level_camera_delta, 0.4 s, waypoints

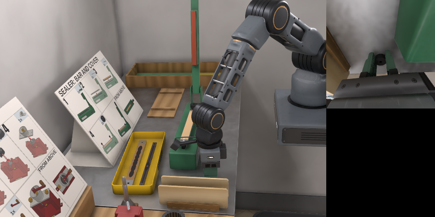R 89 693 1010, 1 100 0, 4 0 100, 24. Base. Camera 1559, -3 42 91, 100 8 0

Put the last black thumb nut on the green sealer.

R499450501500472500476 B500500500
